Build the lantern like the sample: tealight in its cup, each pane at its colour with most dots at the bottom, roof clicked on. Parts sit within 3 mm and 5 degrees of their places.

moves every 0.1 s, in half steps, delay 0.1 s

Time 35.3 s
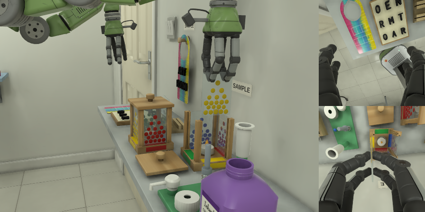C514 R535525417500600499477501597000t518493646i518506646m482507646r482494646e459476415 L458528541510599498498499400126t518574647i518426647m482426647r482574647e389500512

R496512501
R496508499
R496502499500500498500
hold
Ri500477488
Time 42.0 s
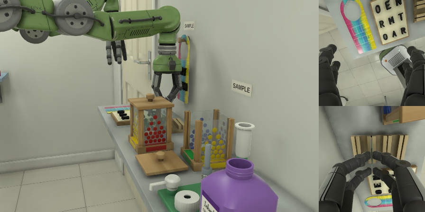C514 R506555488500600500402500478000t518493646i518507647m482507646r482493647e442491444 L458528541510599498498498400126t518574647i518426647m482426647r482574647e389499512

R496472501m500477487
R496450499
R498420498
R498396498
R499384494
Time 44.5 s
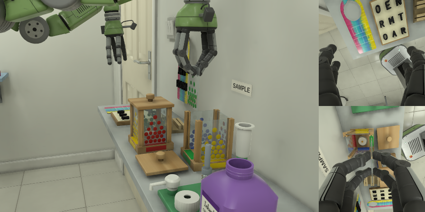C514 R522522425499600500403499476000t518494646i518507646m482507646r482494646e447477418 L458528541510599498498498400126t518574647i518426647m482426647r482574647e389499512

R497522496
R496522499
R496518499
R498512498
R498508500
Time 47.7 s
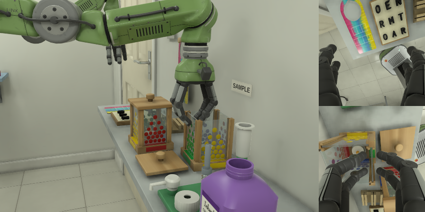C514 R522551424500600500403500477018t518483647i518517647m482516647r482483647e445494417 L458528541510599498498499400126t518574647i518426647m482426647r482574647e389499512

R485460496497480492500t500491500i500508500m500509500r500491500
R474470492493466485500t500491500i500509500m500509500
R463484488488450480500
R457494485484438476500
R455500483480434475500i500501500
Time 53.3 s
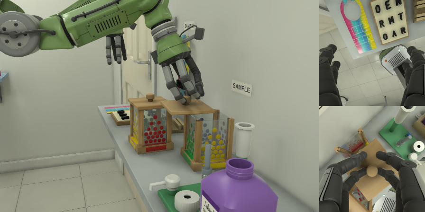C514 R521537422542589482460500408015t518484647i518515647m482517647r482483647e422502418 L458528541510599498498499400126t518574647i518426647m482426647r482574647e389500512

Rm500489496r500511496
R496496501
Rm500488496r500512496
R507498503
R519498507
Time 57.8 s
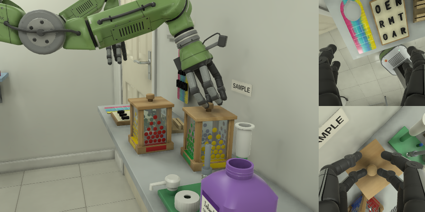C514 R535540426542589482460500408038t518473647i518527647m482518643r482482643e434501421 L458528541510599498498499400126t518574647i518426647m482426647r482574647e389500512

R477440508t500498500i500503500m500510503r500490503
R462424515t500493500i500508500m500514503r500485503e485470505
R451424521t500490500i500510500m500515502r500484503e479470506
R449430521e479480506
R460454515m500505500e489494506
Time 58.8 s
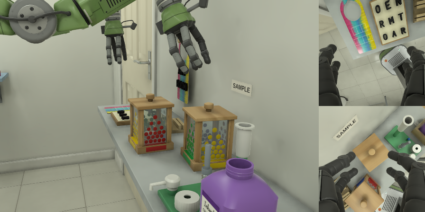C514 R524519431542589482460500408060t518462647i518538647m482538646r482462647e429494422 L458528541510599498498498400126t518574647i518426647m482426647r482574647e389499512

hold
hold
hold
hold
hold
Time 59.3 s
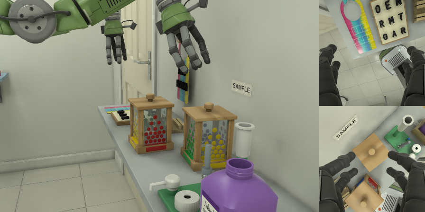C514 R523519431542589482460500408060t518462647i518538647m482538646r482462647e429494422 L458528541510599498498499400126t518574647i518426647m482426647r482574647e389499512

hold
hold
hold
hold
hold
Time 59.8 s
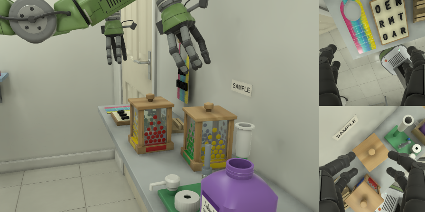C514 R523519431542589482460500408060t518462647i518538647m482538646r482462647e429494422 L458528541510599498498499400126t518574647i518426647m482426647r482574647e389499512

done
